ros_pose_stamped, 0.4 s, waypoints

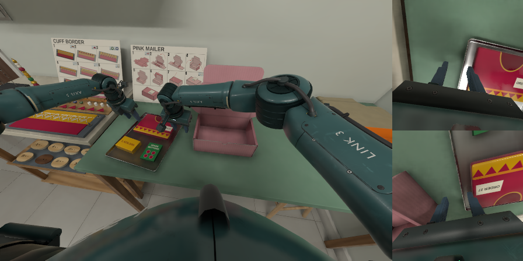R 529 115 34, 26 -5 -96, 20 98 1, 45. L 587 361 34, 26 -7 -96, -24 -97 0, 45. Base. Head 5 46. Camera 109 7 461, 69 6 -72, 9 -100 0
right_pose: {position: {x: 0.5285, y: 0.1146, z: 0.0342}, orientation: {x: 0.102, y: 0.986, z: -0.011, w: 0.132}}
right_gripper: {position: 0.0451}
left_pose: {position: {x: 0.5866, y: 0.3614, z: 0.0337}, orientation: {x: 0.984, y: -0.120, z: 0.133, w: 0.017}}
left_gripper: {position: 0.0450}
base: {forward: 0.0000, left: 0.0000, turn_left: 0.000}
head: {pan: 0.091, tilt: 0.800}

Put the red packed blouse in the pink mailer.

right_pose: {position: {x: 0.5318, y: 0.1243, z: 0.0216}, orientation: {x: 0.102, y: 0.986, z: -0.011, w: 0.133}}
left_pose: {position: {x: 0.5842, y: 0.3515, z: 0.0204}, orientation: {x: 0.984, y: -0.121, z: 0.133, w: 0.017}}
base: {forward: 0.0000, left: -0.0001, turn_left: 0.000}
